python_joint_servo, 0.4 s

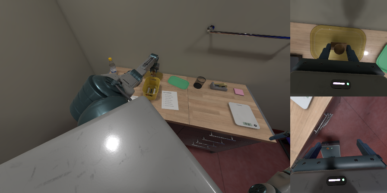R joints 48 0 68 0 -116 0, 725 -239 214, 0 0 -100, 0 -100 0, 110. L joints 39 40 37 26 -67 15, 632 745 63, 22 21 -95, 71 -71 0, 47. Torso joints 915. Camera 95 65 748, 32 51 -80, 85 -53 0
right.servo_j([0.837, 0.001, 1.184, 0.000, -2.018, -0.001])
right.gripper.move(0.110)
left.servo_j([0.681, 0.704, 0.648, 0.454, -1.172, 0.262])
left.gripper.move(0.047)
torso.move(0.915)

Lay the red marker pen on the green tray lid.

right.servo_j([0.837, 0.001, 1.187, 0.000, -2.020, -0.001])
left.servo_j([0.664, 0.743, 0.804, 0.455, -1.321, 0.306])
left.gripper.move(0.044)
